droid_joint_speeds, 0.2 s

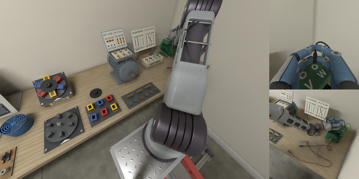R joints 52 56 79 -13 -46 96, 897 -694 207, 74 -67 1, -67 -74 7, 0, tips 19 -2 147, 18 10 147, -18 14 146, -18 -9 146. Torso joints 359. Base. Camera 294 148 525, 53 -35 -78, -55 -84 0

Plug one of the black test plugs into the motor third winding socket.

[-0.01, 0.05, -0.01, 0.02, -0.04, -0.02, 1.00, 0.000, 0.000, 0.000, 0.000, 0.000, 0.000, 0.000, 0.000, 0.000, 0.000, 0.000, 0.000, 0.000, 0.000, 0.000, 0.00]
